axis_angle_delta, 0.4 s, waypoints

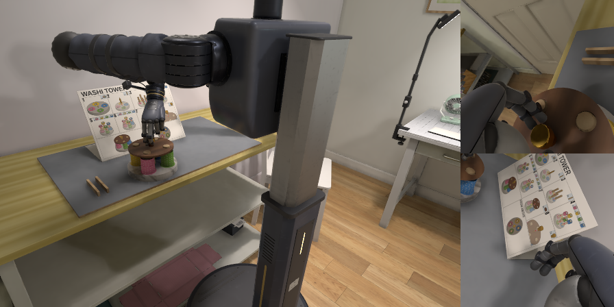R 495 -198 248, 0 0 -100, 52 86 0, 54, tips 15 12 125, 24 81 125, 7 82 126, -10 40 66, -22 40 59. L 382 188 133, 0 0 -100, 80 -59 0, 33, tips 15 -23 125, 24 -71 126, 7 -70 125, -10 -41 58, -22 -41 52. Base. Camera -490 569 550, 67 -59 -45, -64 -77 4

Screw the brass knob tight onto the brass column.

right position: 0.0 0.0 0.0; gripper: 5.4; thumb: 0.0 0.0 0.0; index: 0.0 0.0 0.0; middle: 0.0 -0.1 0.0; ring: 0.0 0.0 0.0; little: 0.0 0.0 0.0
left position: 0.0 0.1 0.0; rotation: 0.00 0.00 1.00 46.6; gripper: 3.4; thumb: 0.0 0.0 0.0; index: -0.1 0.0 0.0; middle: 0.0 -0.1 0.1; ring: 0.0 0.1 0.5; little: 0.1 0.1 0.6
base: 0.0 0.0 0.0
